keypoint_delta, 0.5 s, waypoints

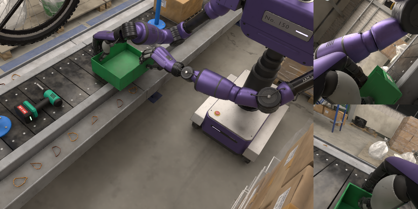R -266 1189 1351, -23 97 -6, -76 -14 64, 0, tips 26 67 217, 36 92 218, 7 93 218, -22 92 214, -49 95 191. L 53 1186 1333, -65 69 32, 44 69 -57, 16, tips 25 -55 217, 37 -102 220, 7 -94 219, -22 -98 214, -48 -95 191. Camera 1779, 8 77 63, 100 -10 0

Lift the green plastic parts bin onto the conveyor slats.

R499500499500500500500501500t503523492i499491496m500497499r500496498l500499500 L501504499513522480482469522t501517501i500484499m500477500r500480499l499474500
